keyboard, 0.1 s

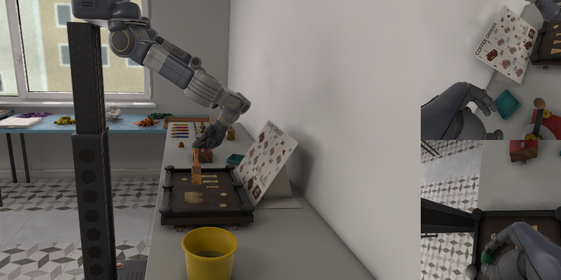R -46 354 1219, -71 48 -52, -6 69 72, 4, tips 15 36 124, 24 55 126, 7 55 125, -10 43 56, -22 42 51. L 5 265 1665, 0 100 0, -83 0 56, 30, tips 15 -24 124, 24 -69 126, 6 -69 125, -10 -40 66, -21 -39 60. Base. Camera 555, 1 26 96, 100 -2 0

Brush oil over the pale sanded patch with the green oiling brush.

R> a7 f4 s24 x4
